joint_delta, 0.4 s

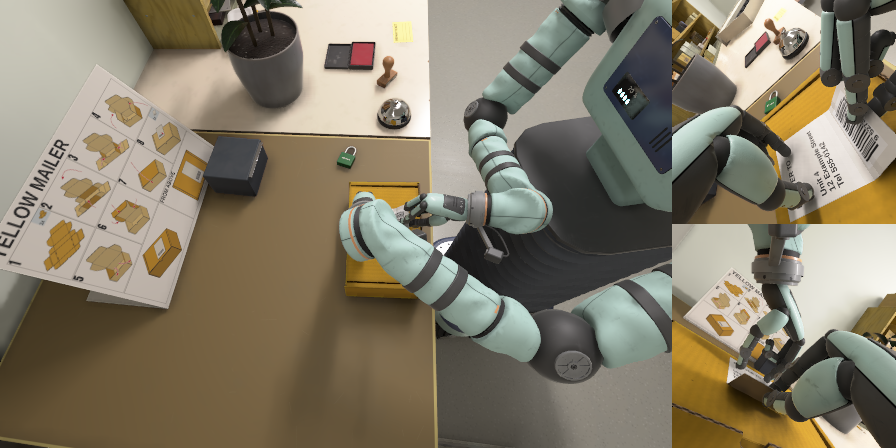R joints 38 -1 -64 98 -2 -132 132, 441 47 98, 66 -10 -74, 67 -37 65, 0, tips 13 31 104, 15 41 105, 5 38 55. L joints 59 26 -37 75 108 -94 -18, 516 34 88, 0 -1 -100, -1 100 -1, 20, tips 13 -16 105, 13 -62 106, 5 -36 62. Torso joints 317. Base. Camera 568 319 680, 1 -44 -90, -99 12 -7

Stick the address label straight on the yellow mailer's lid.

R501500501500501500499509t500490500i499512500m500499504 L496497498493495502493502t500501500i500496500m500500500 B500500500
